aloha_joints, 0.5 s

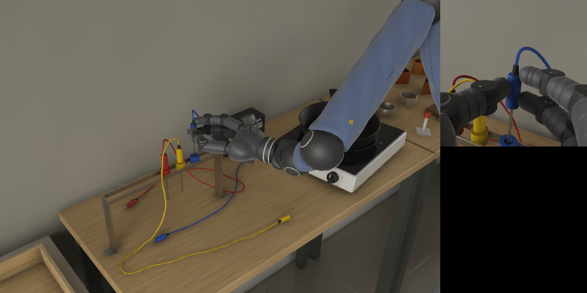R joints 152 14 -123 133 -74 -50 -63, 755 -12 1115, 100 9 0, 9 -100 2, 7, tips 0 -14 176, 15 15 178, -15 15 178. Torso joints 344. Base. Camera 127 800 1727, 48 -69 -54, -83 -56 -1
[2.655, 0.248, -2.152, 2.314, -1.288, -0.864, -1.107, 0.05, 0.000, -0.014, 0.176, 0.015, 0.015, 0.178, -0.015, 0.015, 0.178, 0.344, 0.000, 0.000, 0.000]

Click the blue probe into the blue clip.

[2.649, 0.122, -2.258, 2.346, -1.320, -0.920, -0.906, 0.00, 0.000, 0.020, 0.156, 0.015, -0.015, 0.163, -0.015, -0.015, 0.163, 0.343, 0.000, 0.000, 0.000]
